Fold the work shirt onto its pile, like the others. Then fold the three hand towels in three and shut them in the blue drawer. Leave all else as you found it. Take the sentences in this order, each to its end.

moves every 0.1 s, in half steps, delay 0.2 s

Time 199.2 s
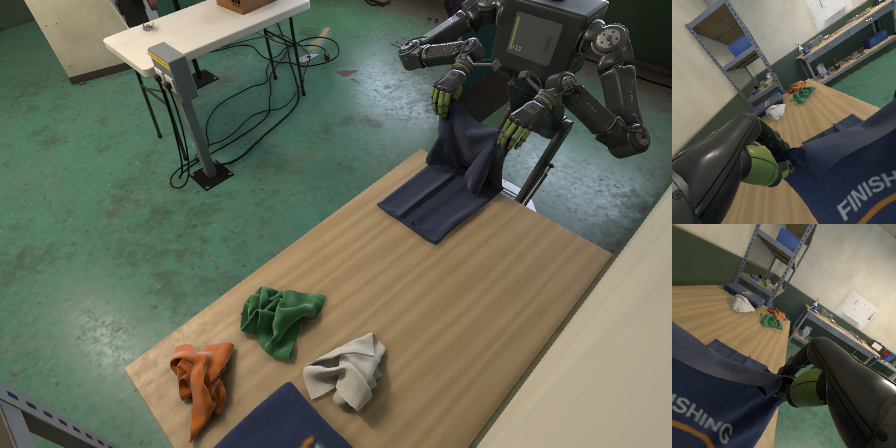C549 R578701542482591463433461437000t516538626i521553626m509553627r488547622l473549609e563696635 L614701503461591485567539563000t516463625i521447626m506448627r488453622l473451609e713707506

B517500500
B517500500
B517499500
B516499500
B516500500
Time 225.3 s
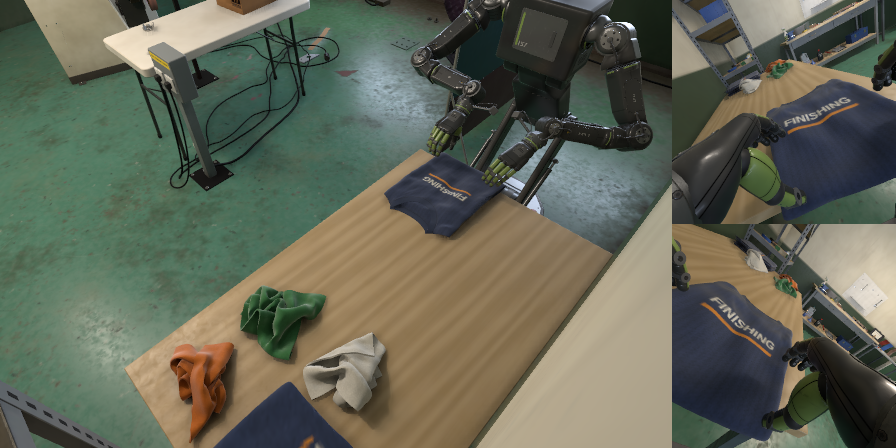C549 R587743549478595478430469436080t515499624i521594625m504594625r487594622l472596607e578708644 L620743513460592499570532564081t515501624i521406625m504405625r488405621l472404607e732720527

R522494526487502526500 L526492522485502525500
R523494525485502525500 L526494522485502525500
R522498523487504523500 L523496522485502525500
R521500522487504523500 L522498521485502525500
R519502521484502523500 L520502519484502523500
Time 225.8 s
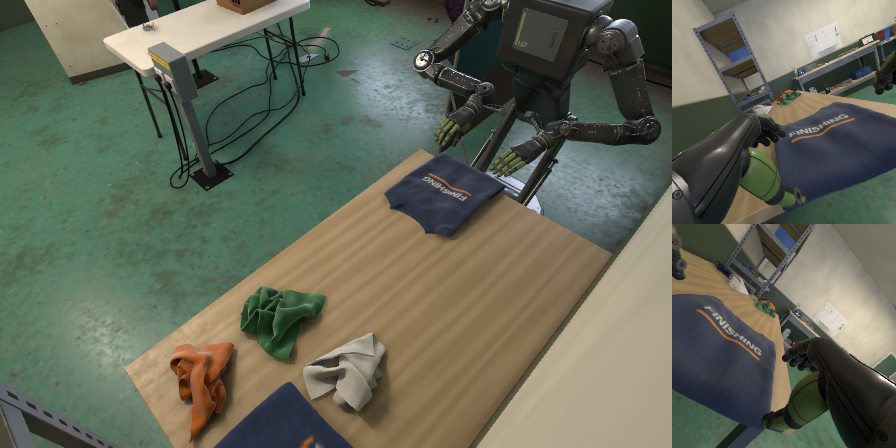C549 R592741555457584467438445443080t515499624i521594625m504594625r487594622l472596607e581713647 L626740517440579489562555556080t515501624i521406625m504405625r488405621l472404607e746723539

R519506521482500525500e514514505 L518508519482502522500
R521512522481500523500 L519512521481500523500
R522518521481500520500 L519516521479500522500
R519524521481502520500 L519522521481500520500
R519528518481500520500 L519528518481500520500
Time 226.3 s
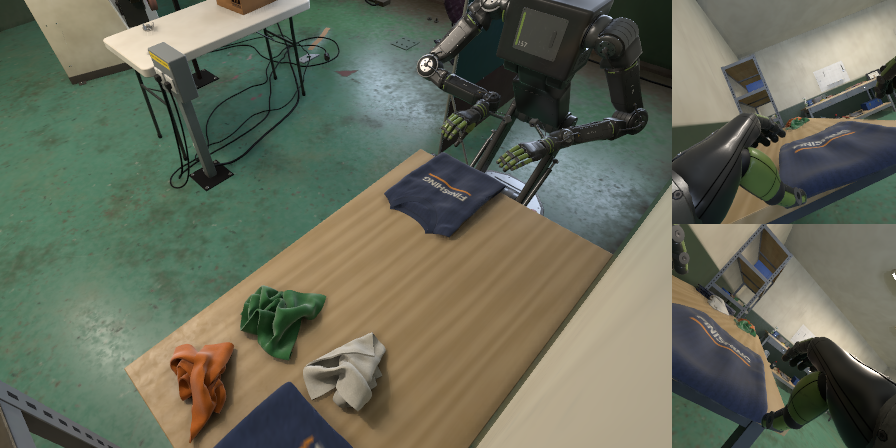C549 R597742560440566455452425455080t515499625i521594625m504594625r487594622l472596607e585718649 L631742522424562478548575545080t515501624i521406625m504405625r488405621l472404607e752730564

R517534516481500520500e533530512 L517534516479500522500
R513538515479500522500e542534517 L515538514479500522500
R510540512479500522500e547536517 L509540511481500520500
R503546503481500520500e545530504 L500546503481500520500
R490560488484500517500 L488560489482502519500e448520471
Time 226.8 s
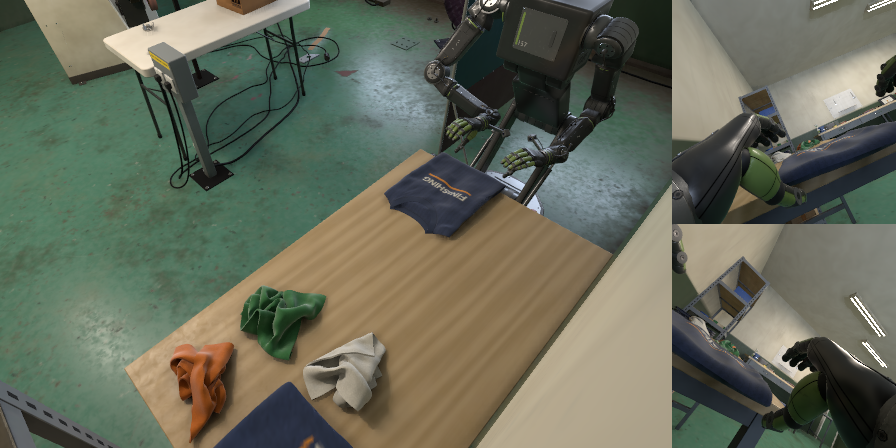C549 R601750564429544445468410470080t515499625i521594625m504594625r487594622l472596607e594726651 L636750526414541468532590529080t515501624i521406625m504405625r488405621l472404607e740735594

R474558475488500513500 L475556474486502515500e460520435
R464538466493500507500 L463536460493500507500e469516427
R459516462497500503500 L458516460497500503500e475510433
R462504467 L464504466e480506448
R472500477 L475500477e483502468
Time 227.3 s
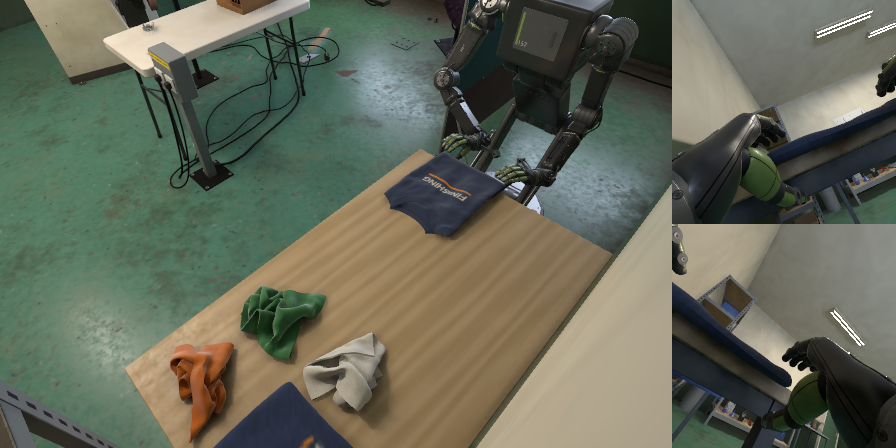C549 R595762558424527441480404482080t515499625i521594625m504594625r487594622l472596607e603731647 L630762520410525464520596518080t515501624i521406625m504405625r488405621l472404607e727740587

R487498491 L487498491e493500488
hold
hold
hold
R500496500t500504500i500495500m500495500r500495500l500496502 L501496501t500495500i500506500m500505500r500506500l501512503
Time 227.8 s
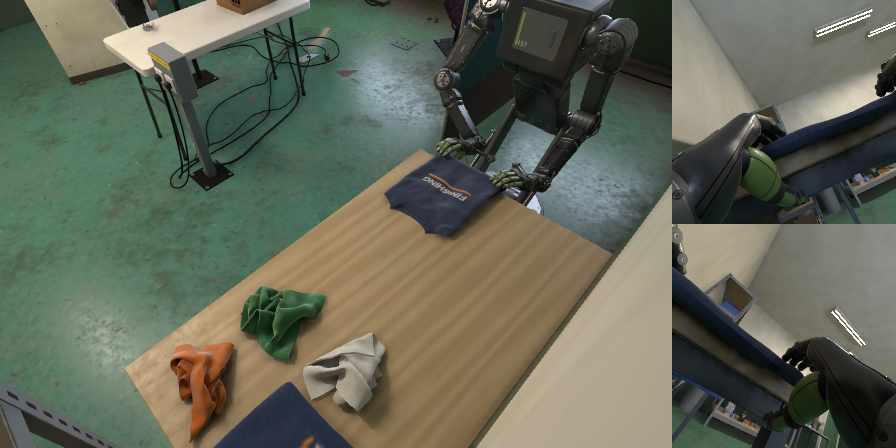C549 R590763554424527441480404482080t515499625i521594625m504594625r487594622l472596607e603730643 L625762516410525465520596518080t515501624i521406625m504405625r488405621l472404607e723741579

R500492497500500503500 L503494500501500501500
R501492499t500504500i500495500m500495500r500495500 L503494500i500506500m500505500r500506500l500510502
R501494501t500504500i500495500m500495500r500495500l500494501 L501494501t500496500i500506500m500505500r500506500l500505500
R500494503t500504500i500495500m500495500r500495500l500493501 Lt500496500i500506500m500505500r500505500l500504500
R500494503t500504500i500495500m500495500r500495500l500494500 L502496504t500496500i500506500m500505500r500505500l500504500
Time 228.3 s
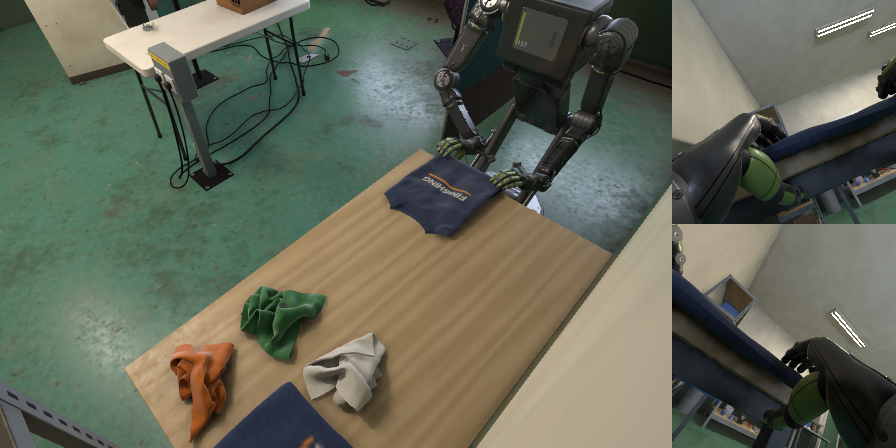C549 R590761553424527441481404481071t515503625i521589625m504589625r487589622l472592608e603730643 L625761516410525465519596518070t515496624i521412625m504411625r488412621l473416609e723741579

R501496501t500504500i500495500m500495500r500495500l500495500 L503496503t500496500i500505500m500505500r500505500l500505500
R501496501t500504500i500495500m500495500r500495500l500495500 L501494501t500496500i500505500m500505500r500505500
R501494501t500504500i500495500m500495500r500495500l500494500 Lt500495500i500505500m500505500r500505500l500504500
Rt500504500i500495500m500495500r500495500l500495500 L501494501t500495500i500505500m500505500r500505500l500504500
R501496501t500504500i500495500m500495500r500495500l500495500 L500494503t500495500i500505500m500505500r500505500l500504500
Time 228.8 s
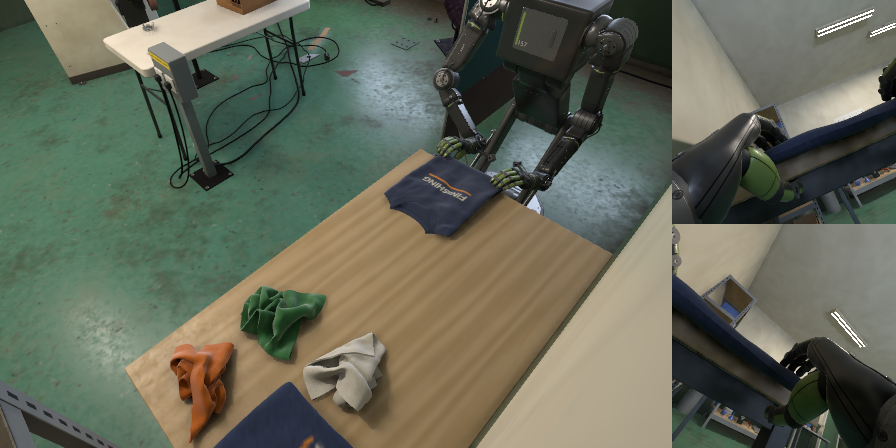C549 R590761554424527441481404481057t515509625i521581625m504581625r487581622l472581609e602730643 L625761516410525465519596518056t515490624i521421625m504419625r488420621l473423609e724741579

R501494501t500505500i500495500m500495500r500495500l500494500 L500494503t500495500i500505500m500505500r500505500l500505500
Rt500505500i500495500m500495500r500495500l500495500 L501494501t500495500i500505500m500505500r500505500l500505500
R501494501t500505500i500495500m500495500r500495500l500495500 Lt500495500i500505500m500505500r500505500l500505500
Rt500505500i500495500m500495500r500495500l500495500 L501496501t500495500i500505500m500505500r500505500l500505500
R500496503t500505500i500495500m500495500r500495500l500495500 L501494501t500495500i500505500m500505500r500505500l500505500
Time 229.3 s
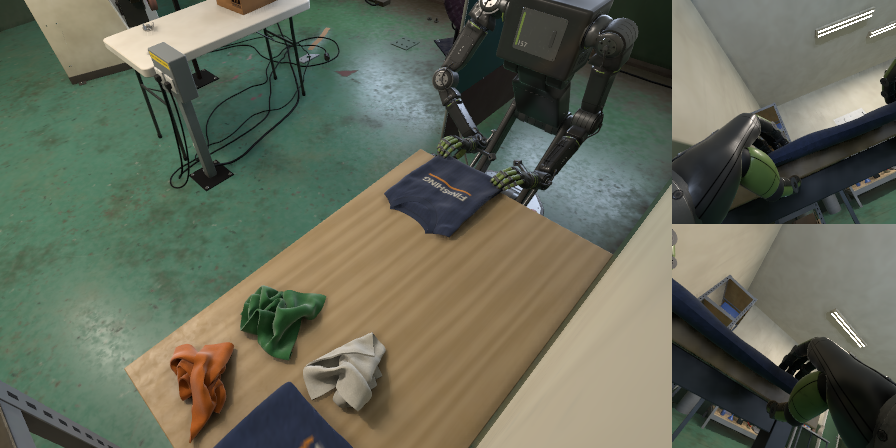C549 R590760554424527441481404481042t515516625i521573625m504573625r487573622l472573609e602729643 L626760516410525465519596518040t515483624i521429625m504426625r488427621l472430609e725740580

R500496503t500505500i500495500m500495500r500495500l500495500 Lt500495500i500505500m500505500r500505500l500505500
R501494501t500505500i500495500m500495500r500495500l501495500 L500494503t500495500i500505500m500505500r500505500l500505500
R501494501t500505500i500495500m500495500r500495500l501495500 Lt500495500i500505500m500505500r500505500l500505500
R501494501t500506500i500495500m500495500r500495500l500495500 L501496501t500495500i500505500m500505500r500505500l500506500
Rt500506500i500494500m500495500r500495500l500495500 L501496501t500495500i500505500m500505500r500505500l500506500
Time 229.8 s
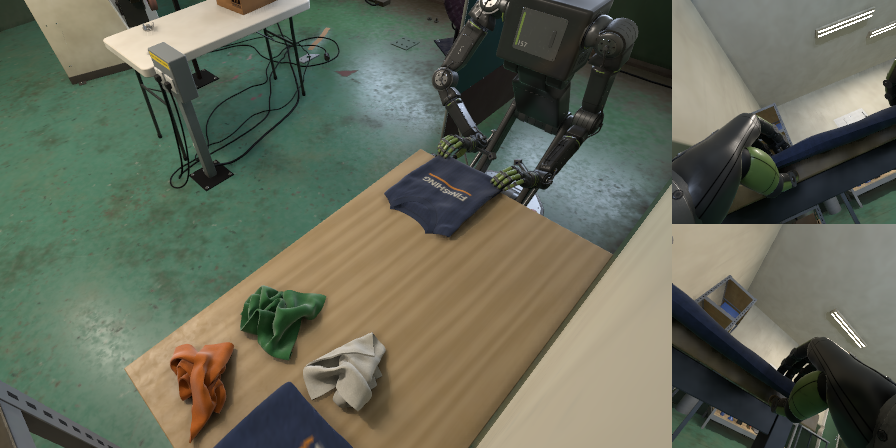C549 R591759554424527441481404481028t515523625i521565625m504566625r487566622l472565609e601729644 L626759516410525465519596518026t515475625i521436625m504434625r488435622l472438609e725740580

R501496501t500506500i500494500m500495500r500495500l500495500 L501494501t500494500i500505500m500505500r500505500l500506500
R501496501t500506500i500494500m500495500r500495500l500495500 Lt500494500i500506500m500505500r500505500l500506500
R500494503t500506500i500494500m500495500r500495500l500495500 L503496503t500494500i500506500m500505500r500505500l501506500
Rt500506500i500493500m500494500r500494500l500495500 L503494503t500494500i500507500m500506500r500506500l501505500
R501496501t500506499i500492499m500494499r500494500l500495500 Lt500494499i500508499m500506499r500506499
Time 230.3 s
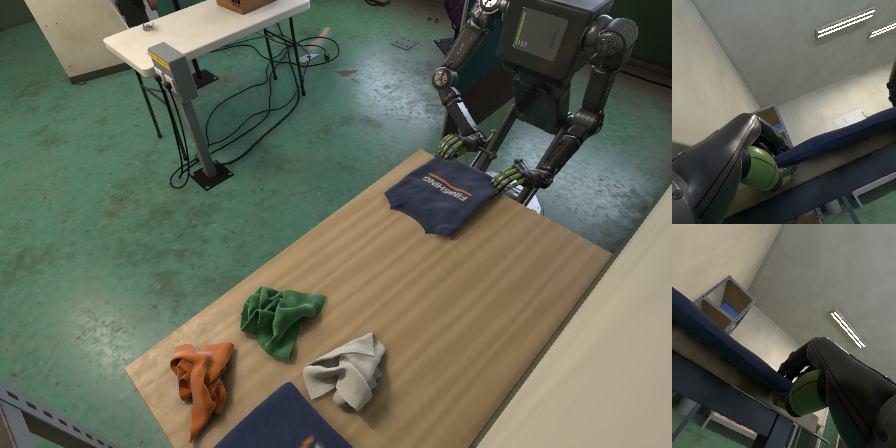C549 R591758554424527441481404481012t515531625i521558626m504559626r487558622l472557609e601729644 L626758516410525465519596518011t515468625i521443626m504441626r488441622l472447610e726740580

Rt500507499i500491498m500493499r500494500l500495500 Lt500493499i500509498m500507499r500507499
R501498501t500508500i500491498m500493499r500494500l500496500 Lt500496499m500507499r500507499
Rt500503500i500495499m500493499 Li500505499m500507499r500507499
Rt500506498i499493498m500496498 Lt500494499
Rt501521493i498486495m501491496 Lt501481494i499511496m501506496r501505498
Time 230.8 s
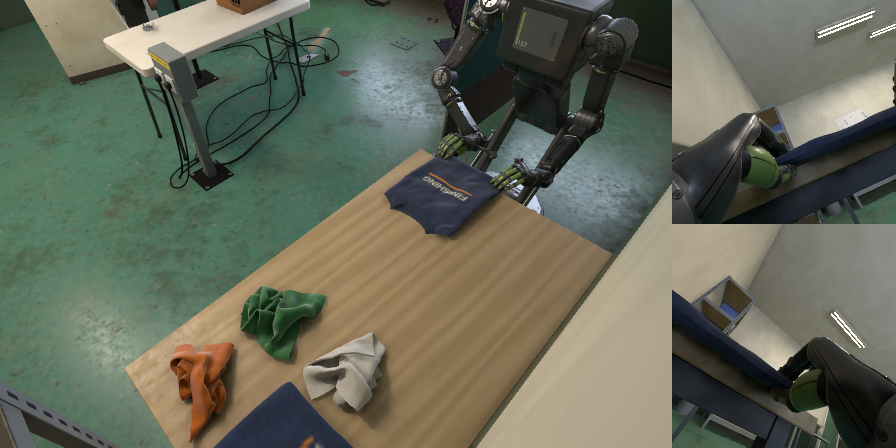C549 R591757554424526441481404482006t515533626i522554627m503555627r487549622l472550609e601729644 L626757517410525465519596518007t515468626i521447626m504446627r487447623l473451610e726740580

Rt503533487i498480492m501488494 Lt503468488i498517493m501509495r502507497
Rt505540481i497475489m502486493 Lt504459481i497522490m501511493r502508497
hold
hold
hold
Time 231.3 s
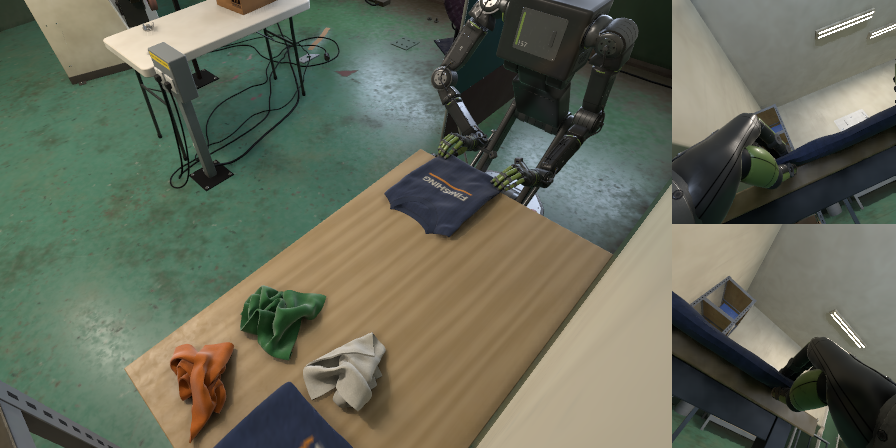C549 R591757554424526441481404482003t515535625i521553626m505554627r487549622l472549609e600729644 L626757517410524465519597518004t516466625i522448626m504447626r487449623l473451610e726740580

Ri496476489 Lm501512494r502508496
hold
hold
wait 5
R501490501 L500492503501498499500
R501478501500498497500 L500478503503498497500
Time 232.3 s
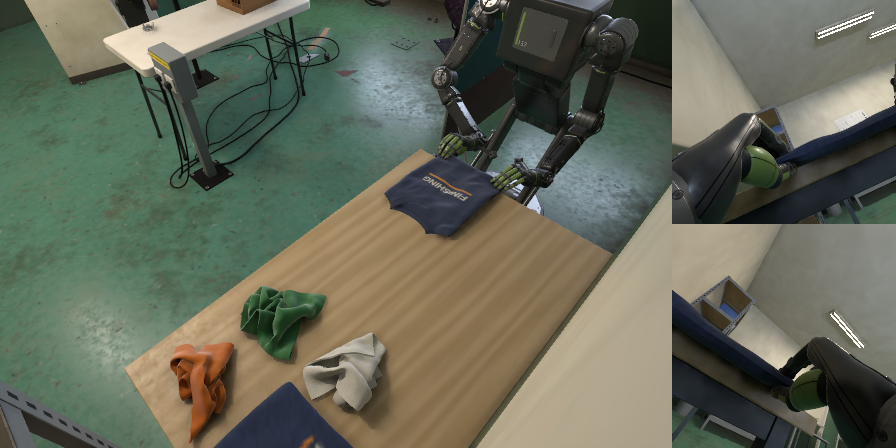C549 R591757554424526441481403482003t516535625i522553626m508554627r487548622l472549609e600729644 L626757517410524465519597518003t516466625i522448626m502448626r487449623l473451610e726740580

R500462503501498496500 L499464501
R500450500503500494500 L499452501504500496500
R496442496505500494500 L496444499507500493500
R493438493507500493500e466478507 L493438496508500491500
R490440493508500491500e466476504 L491436492508500491500
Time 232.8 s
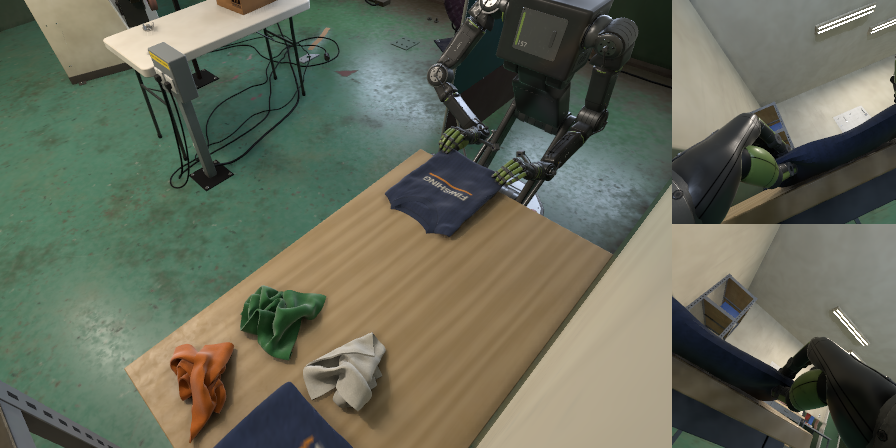C549 R591749554425530441478405480003t516535625i522553626m508554627r487548622l472549609e597727647 L626749517411529465522595521003t516466625i522448626m502449626r487452622l473451610e730740581

R488438489508500491500 L490438490510500493500
R488438489508500491500 L487438491510500493500
R488440489510500490500 L487438491508500491500
R488440489510500490500 L490438490510500490500
R488438489510500490500e476474491 L490438490510500490500
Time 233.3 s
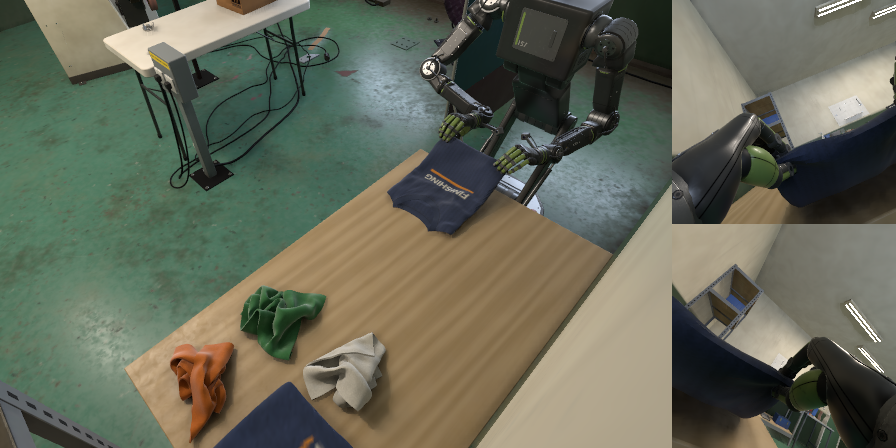C549 R588733551428541444470409472003t516535625i522553626m508554627r487548622l472549609e589721648 L623733514414539468530591529003t516466625i522448626m502449626r487452622l473451610e736738575

R486438489510500490500e476472488 L488440489510498490500
R486440489510500490500e478474488 L487442488510498490500
R487446488507500490500e483478486 L486444489508500491500
R488450489505500491500e484478485 L488448489507500493500
R491458492507500493500 L491458492507500493500
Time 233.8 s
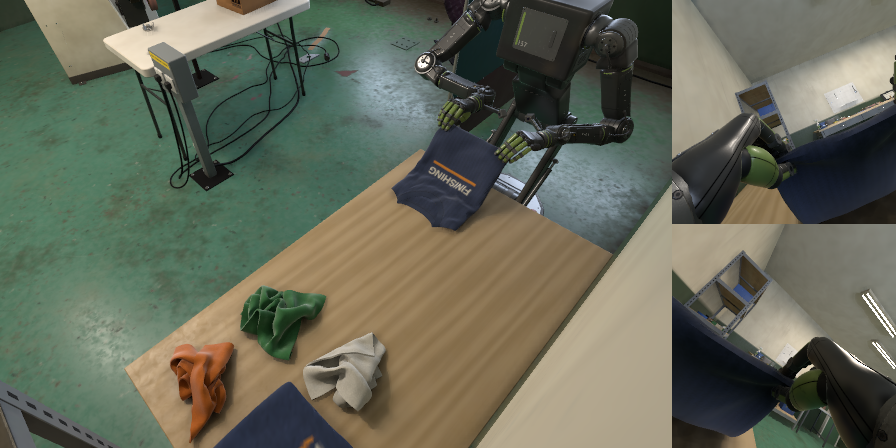C549 R584718548433553448461415464003t516535625i522553626m508553627r487548622l472549609e583715646 L619718510418550471539584537003t516466625i522448626m502449626r487452622l473451610e738734557

R493468496 L493468496505500494500
R497482500503500497500 L497480500
R500492503
R501496501
L501498501
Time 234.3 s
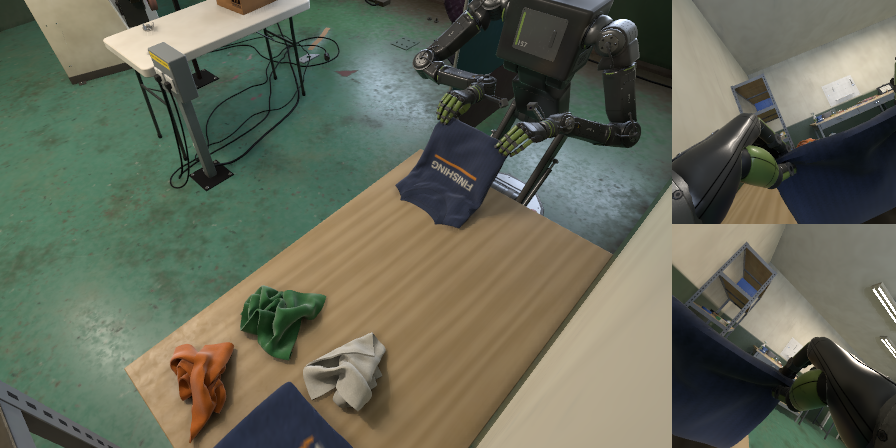C549 R582710546436559451457419460003t516535625i522552626m508553627r487548622l472549609e580711643 L617710509421555474543581541003t516466625i522448626m502449626r487452622l473451610e736730545

hold
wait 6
R499488501 L499488501
R497476500501500499500 L497476500500500497500
R494462497503500497500 L496462496501500496500
R493454496503500497500 L494454495503500497500
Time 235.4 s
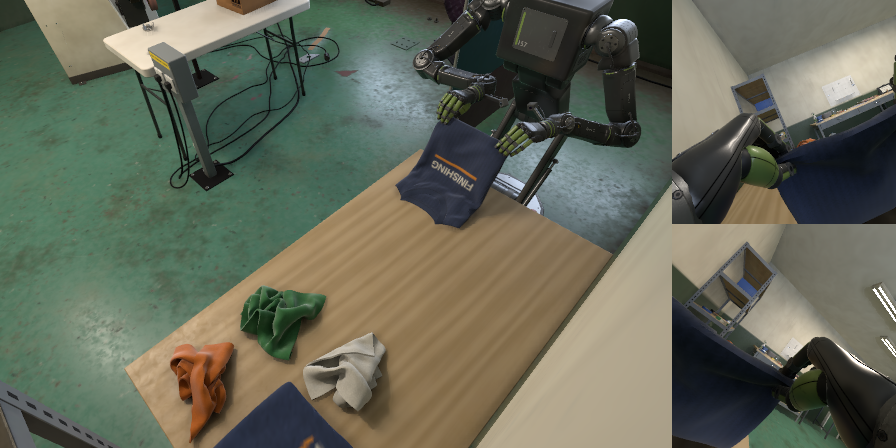C549 R582710546436559451457419460003t516535625i522552626m508553627r487548622l472549609e580710643 L617710508421555474543581541003t516466625i522448626m502449626r487452622l473451610e736730544

R493448496503500497500e487474482 L494448495503500497500
R493444496504500496500e484470479 L494444495504502496500
R491442495504500496500 L494442495504502496500
R493442496503500497500 L496442493504500496500
R493442496503500497500 L494442495503500497500r501504498e476464453
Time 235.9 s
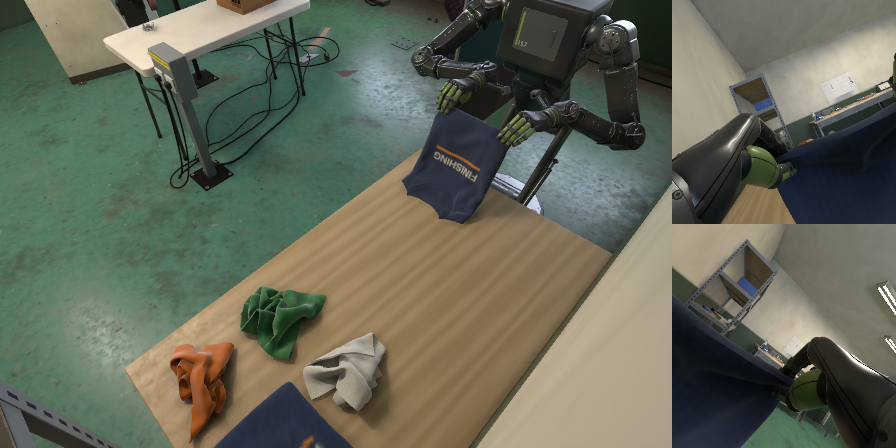C549 R580698544438562453454422458003t516535625i522552626m508553627r487548622l472549609e577705639 L615698507422558476546578542003t516466625i522448626m502449626r487452622l473451610e732724533

R493442496504500496500 L496442496503500497500
R494442497 L496442496503500497500
R496444499501500499500e491466480 L494442497503500497500
R496444499501500499500 L494442497
R493442499501500499500 L496442499501500499500
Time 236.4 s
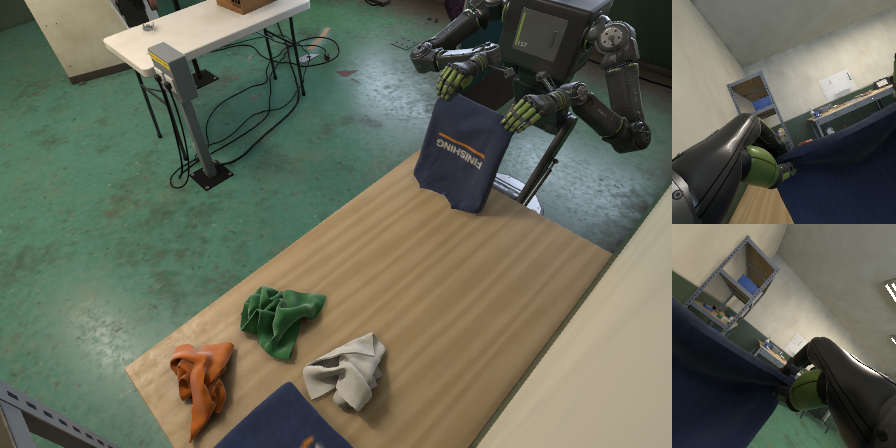C549 R578683542440566455452425455003t516535625i522552626m508553627r487548622l472549609e575698632 L614683504424562478548575545003t516466625i522448626m502449626r488452622l473451610e726715521

R494442497501500499500 L497444497
R494442497501500499500 L496442496501500499500
R497442497501500499500 L496442496
R496442499500500497500e494460480 L496442499501500499500
R497446500500500497500 L497444500
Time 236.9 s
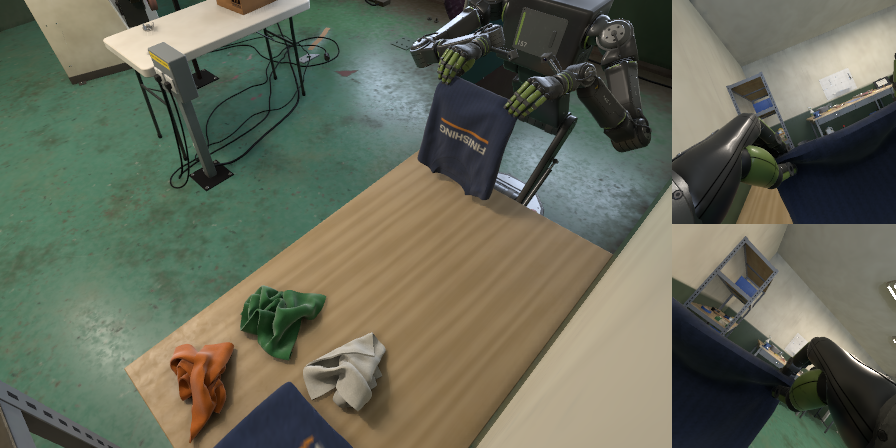C549 R577668541441567456451426454003t516535625i522552626m508553627r487548622l472549609e573689627 L612669503426564479550573546003t516466625i522448626m502449626r488452622l473451610e718706513

R499450501501500499500 L497450500501500499500
R499458501 L499458501
R499470501 L499470501
R500484503 L500482503
hold
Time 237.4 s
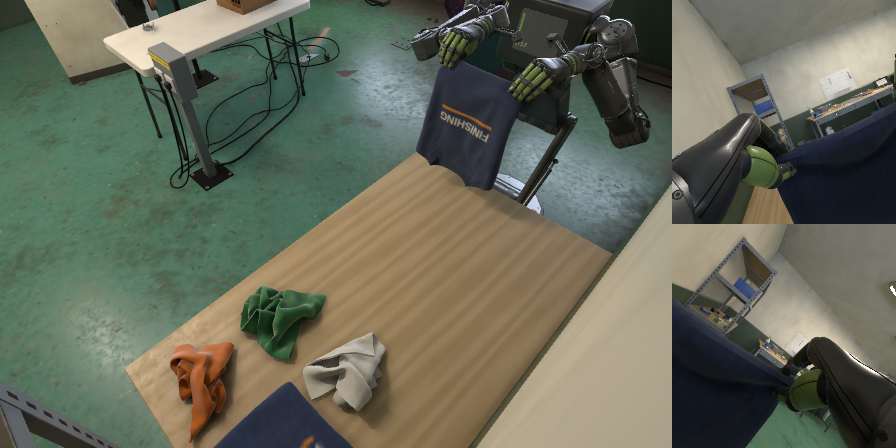C549 R576655540442569457449428453003t516535625i522552626m508553627r487548622l472549609e573680622 L611655502426565480551572547003t516466625i522448626m502449626r488452622l473451610e710698508

hold
hold
hold
hold
R499498504
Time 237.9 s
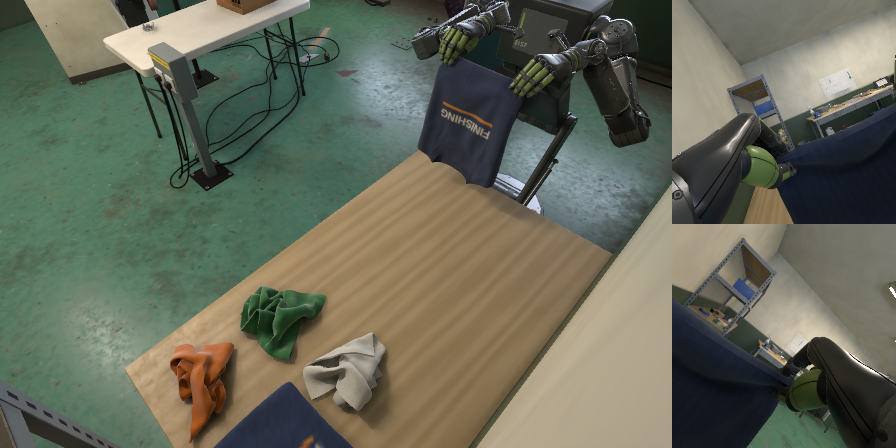C549 R576653540442569457449428453003t516535625i522552626m508553627r487548622l472549609e573679621 L611654502426565480551572547003t516466625i522448626m502449626r488452622l473451610e709697508

hold
hold
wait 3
L500496503
R500488503e499488501 L500486503e499484499
R500470503e500472500 L500470503e499468499
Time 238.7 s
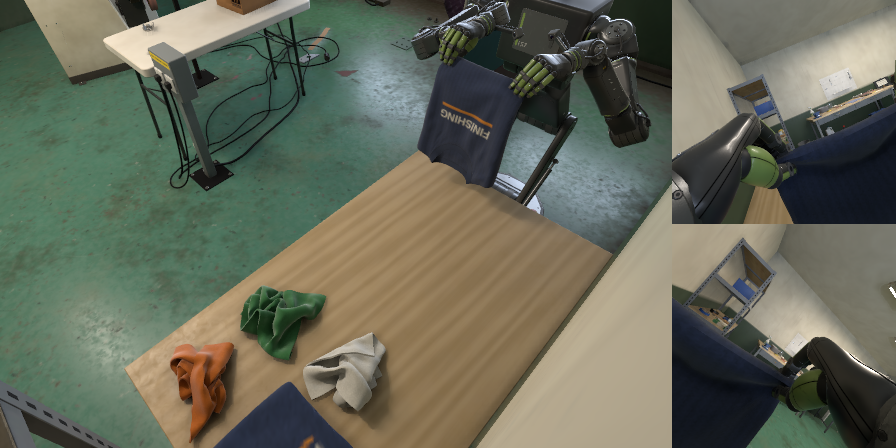C549 R576653540442569457449428453003t516535625i522552626m508553627r487548622l472549609e573679621 L611654502426565480551572547003t516466625i522448626m502449626r488452622l473451610e709697508

R500456506e500460500 L502458504e499458499
R502456504e501460499 L502456504e497460500
R502464504e501466501 L502464504e499464501
R500480503e500480503 L500478503e500478503
hold
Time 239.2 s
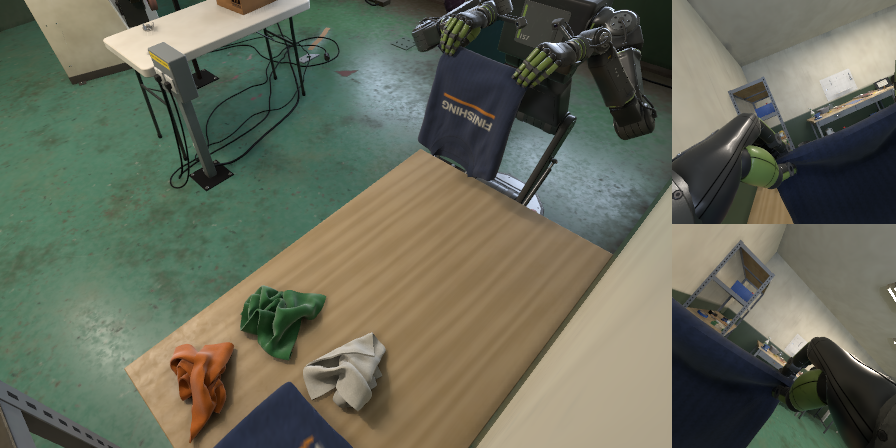C549 R576645540442569457450428453003t516535625i522552626m508553627r487548622l472549609e572672621 L611645502426565480551572547003t516466625i522448626m502449626r488452622l473451610e709689507

hold
L502496504500500500500
hold
hold
hold
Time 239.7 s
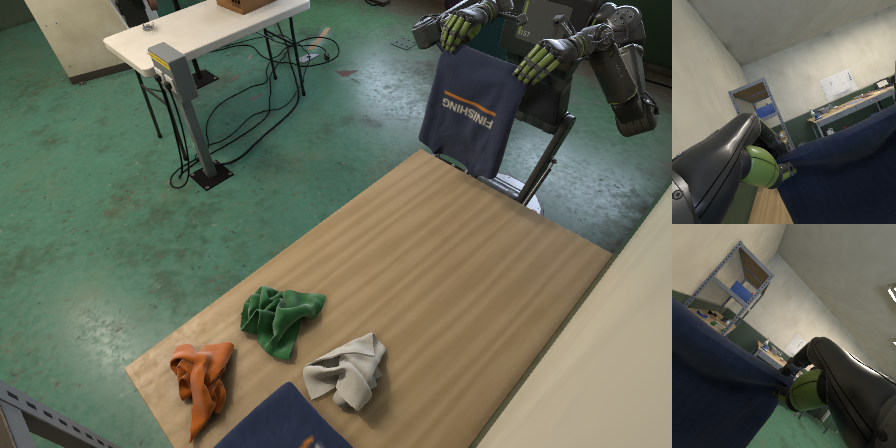C549 R576644540442569457449428453003t516535625i522552626m508553627r487548622l472549609e572669622 L611644502427565480551572547003t516466625i522448626m502449626r488452622l473451610e709686507

hold
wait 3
B500499501
B501498501
B501497501
B501497501
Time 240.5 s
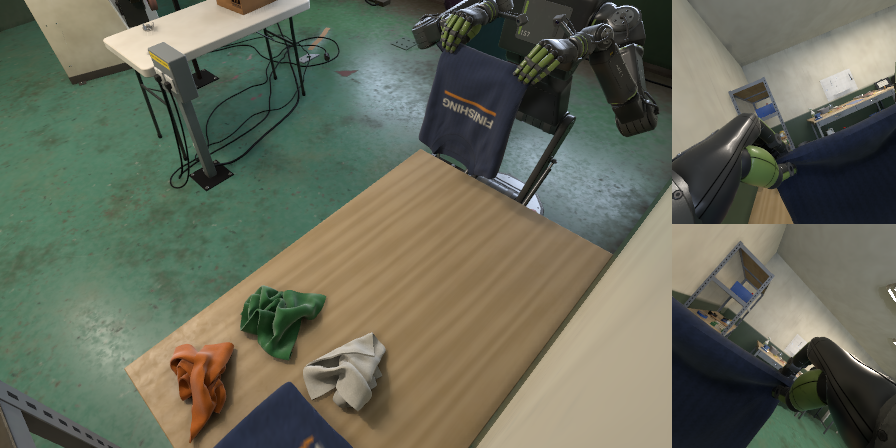C549 R576644540442569457450428453003t516535625i522552626m508553627r487548622l472549609e572669621 L611644502427565480551572547003t516466625i522448626m502449626r488452622l473451610e709686507

B501497501
B502497501
B502496502
B502496502
B502495502
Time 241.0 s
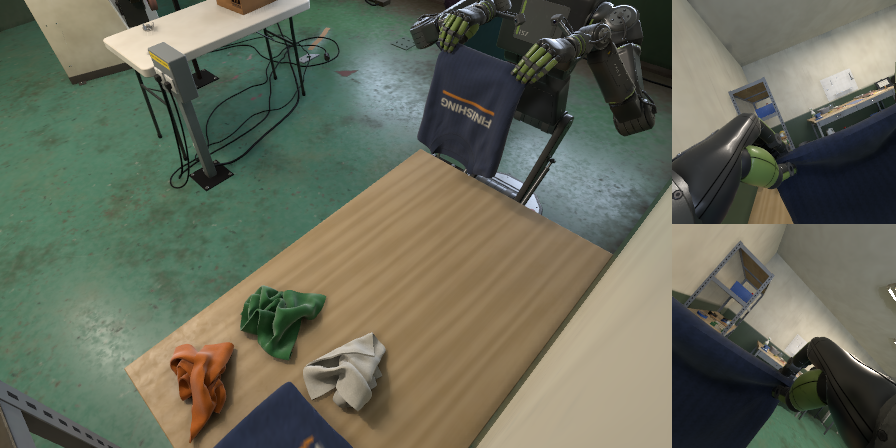C549 R574644540442569456450428453003t516535625i522552626m508553627r487548622l472549609e571669622 L610644502427565480551572547003t516466625i522448626m502449626r488452622l473451610e708686508

B502495502
B502494503
B502494503
B503494503
B503494503
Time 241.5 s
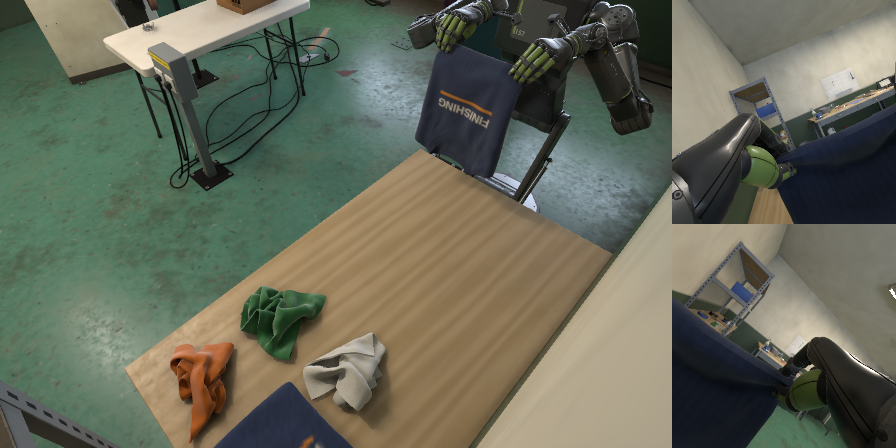C549 R572644541442569456450428452003t516535625i522552626m508553627r487548622l472549609e568669622 L608644503427565479550572548003t516466625i522448626m502449626r488452622l473451610e707686510

L500498503 B503493504
B503492504
B503492503
B503492503
B504491504
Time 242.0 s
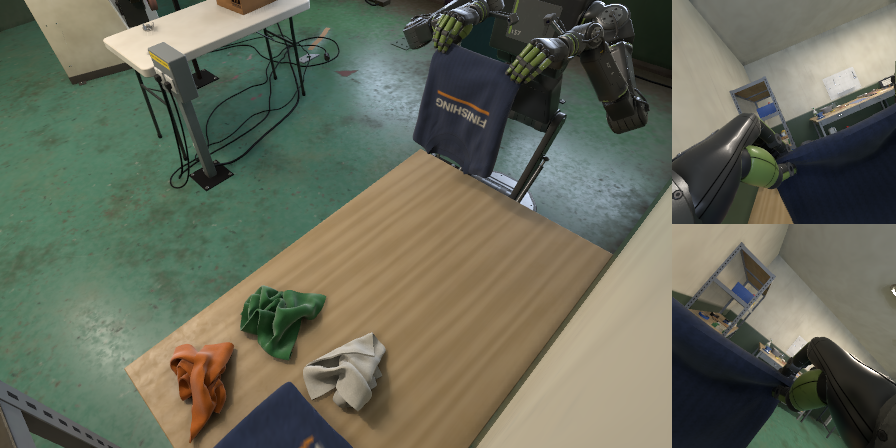C549 R570644541443569455451428452003t516535625i522552626m508553627r487548622l472549609e565669622 L606644504427565478550572548003t516466625i522448626m502449626r488452622l473451610e705686512

B504490505
B504490505
B504490504
B504490504
B504490505
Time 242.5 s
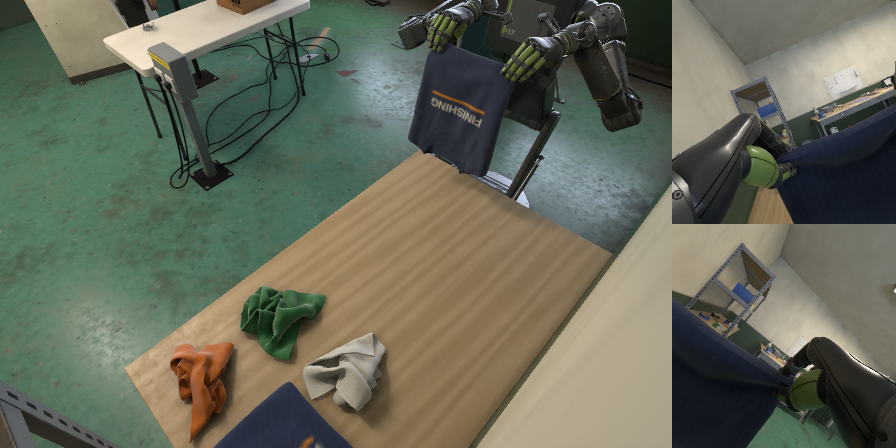C549 R566644541444569454452428451003t516535625i522552626m508553627r487548622l472549609e560669622 L603644505427565477549572549003t516466625i522448626m502449626r488452622l473451610e702686514

B505489506
B505489505
B505489505
B505488505
B505487506
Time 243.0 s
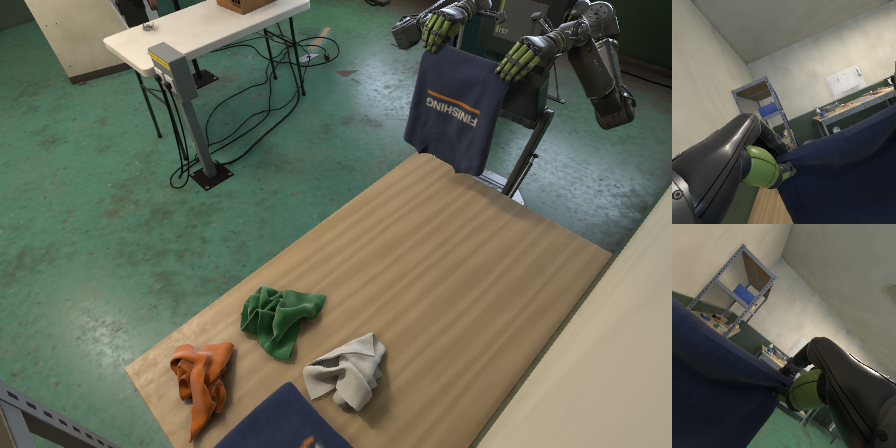C549 R562644542444569453452428450003t516535625i522552626m508553627r487548622l472549609e554669623 L600644506428565476548572550003t516466625i522448626m502449626r488452622l473451610e698686517

B505487506
B505488506
B506487506
B506487506
B506486506
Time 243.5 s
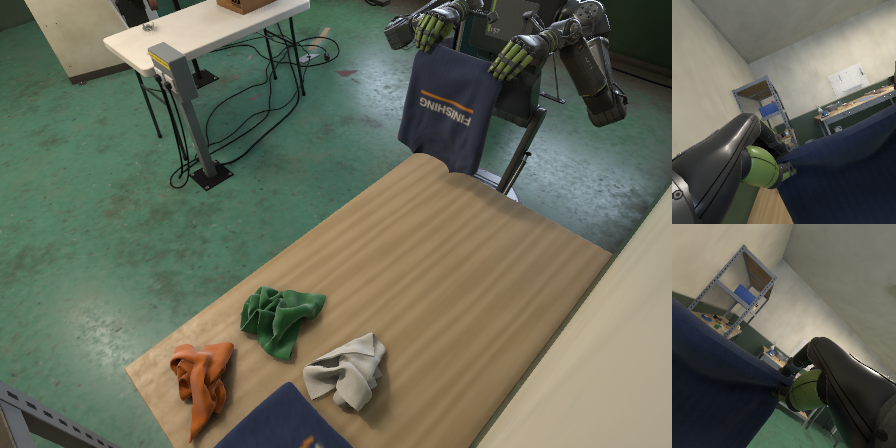C549 R557644542445569452454428449003t516535625i522552626m508553627r487548622l472549609e548669623 L596644507428565474547572551003t516466625i522448626m502449626r488452622l473451610e694686520

B505486506
B506486507
B506486507
B506486507
B506485507
